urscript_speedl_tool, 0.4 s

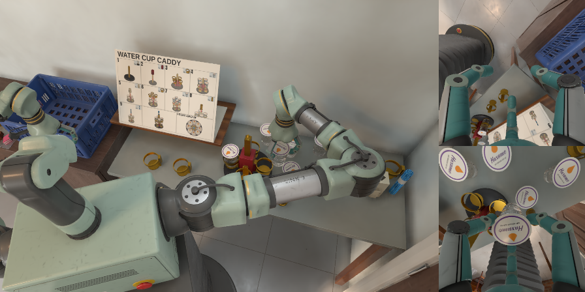R 151 868 591, 1 100 0, 21 0 -98, 58, tips 0 -37 146, 32 18 146, -33 19 146. L -620 819 606, 0 100 0, -82 0 57, 73, tips 0 45 147, 38 -22 146, -39 -22 147. Base. Camera 1859, -6 82 57, 100 7 0

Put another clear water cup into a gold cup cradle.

speedl(in_tool([-0.047, -0.035, 0.059, -0.01, 0.01, 0.03]), a=5) # right
rq_move(179) # right
set_thumb([0.000, 0.000, 0.000]) # right
set_index([0.000, 0.000, 0.000]) # right
set_middle([0.000, 0.000, 0.000]) # right
speedl(in_tool([0.000, 0.000, 0.000, 0.00, 0.00, 0.00]), a=5) # left
rq_move(123) # left
set_thumb([0.000, 0.000, 0.000]) # left
set_index([0.000, 0.000, 0.000]) # left
set_middle([0.000, 0.000, 0.000]) # left
set_base([0.000, 0.000, 0.000])
